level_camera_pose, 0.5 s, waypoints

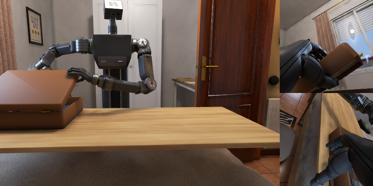R -547 187 1254, 0 100 0, 93 0 -38, 80, tips 13 -7 104, 18 86 105, 3 86 106, -11 86 102, -23 84 88. L -379 72 1069, -96 28 7, 29 88 39, 50, tips 12 -8 105, 18 -71 106, 3 -71 105, -10 -71 102, -23 -73 92. Base. Camera 1090, 0 15 99, 100 0 0
R363547563500600500593500462080t500500500i500500500m500500500r500500500l500500500 L405518517404528507529588539050t500500500i500500500m500500500r500500500l500500500 B500500500

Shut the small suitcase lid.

Ri500499500 L405527521405531504530591527048t500497500
